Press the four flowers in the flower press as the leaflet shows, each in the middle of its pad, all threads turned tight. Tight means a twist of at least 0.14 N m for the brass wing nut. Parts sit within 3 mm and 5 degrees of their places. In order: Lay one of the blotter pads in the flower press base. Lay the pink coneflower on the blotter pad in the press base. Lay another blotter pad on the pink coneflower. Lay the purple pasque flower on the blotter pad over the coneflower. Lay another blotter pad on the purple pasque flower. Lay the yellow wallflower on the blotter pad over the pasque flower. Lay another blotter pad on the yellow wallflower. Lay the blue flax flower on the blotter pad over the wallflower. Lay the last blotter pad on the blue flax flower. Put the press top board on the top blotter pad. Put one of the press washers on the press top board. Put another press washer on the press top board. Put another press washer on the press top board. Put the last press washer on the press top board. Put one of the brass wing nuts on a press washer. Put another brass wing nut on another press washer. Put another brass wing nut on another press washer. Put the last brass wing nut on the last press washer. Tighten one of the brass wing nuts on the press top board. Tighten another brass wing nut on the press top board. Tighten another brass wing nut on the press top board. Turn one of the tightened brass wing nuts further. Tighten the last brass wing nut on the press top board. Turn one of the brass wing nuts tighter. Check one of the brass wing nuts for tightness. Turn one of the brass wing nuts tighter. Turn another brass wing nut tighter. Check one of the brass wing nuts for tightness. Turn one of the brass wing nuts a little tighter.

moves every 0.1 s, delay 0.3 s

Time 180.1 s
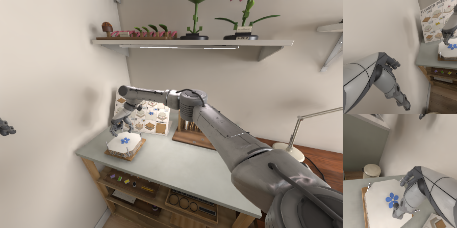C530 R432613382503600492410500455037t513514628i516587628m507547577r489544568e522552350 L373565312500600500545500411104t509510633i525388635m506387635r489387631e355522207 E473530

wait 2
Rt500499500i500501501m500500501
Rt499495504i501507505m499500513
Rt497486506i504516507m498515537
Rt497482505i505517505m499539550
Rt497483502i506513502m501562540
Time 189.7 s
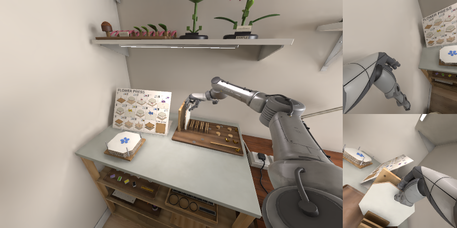C530 R531601434460591514414458529003t517540634i525559636m506559635r490543566e599555340 L372546312500600500545500411104t509510633i525388635m506387635r489387631e356518210 E473530

R497483499497500491500t501513496e487481506
R497479499496500488500t501513496r499501498
R499477498496500487500t501513496
R502476498496500488500t501513495r500502499
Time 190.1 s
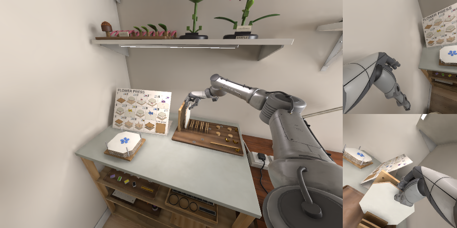C530 R531597434465593512412463530002t517540634i525559635m506559635r490545562e598553340 L372546312500600500545500411104t509510633i525388635m506387635r489387631e356518210 E473530

R506477497497501491500t501513495
R508480496498500494500t500513495m500496498r500501500
R508485495499500497500t500513495
R506489496t500514495
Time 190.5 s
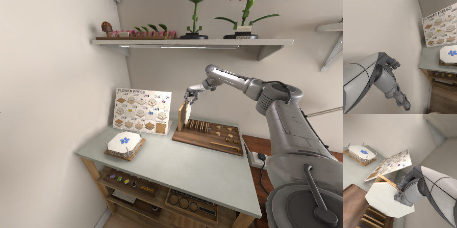C530 R532588434482598506407481531002t517540634i525558635m506558635r489546560e593544342 L372546312500600500545500411104t509510633i525388635m506387635r489387631e356518210 E473530

Rt500514495
Rt500513495
Rt500513495
Rt500513495
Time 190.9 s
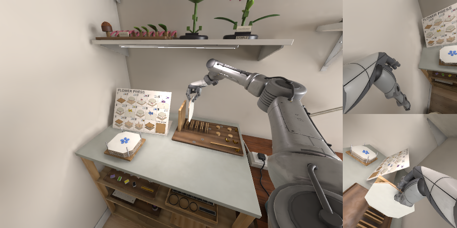C530 R535583433486599505406485532002t517540634i525558635m507558634r489547560e593541342 L372546312500600500545500411104t509510633i525388635m506387635r489387631e356518210 E473530

Rt500514495
Rt500514496
R500498497t500514496
R499498493501499498500t500514495
R497498486501498497500t500514495
R493498473502497495500t500513495
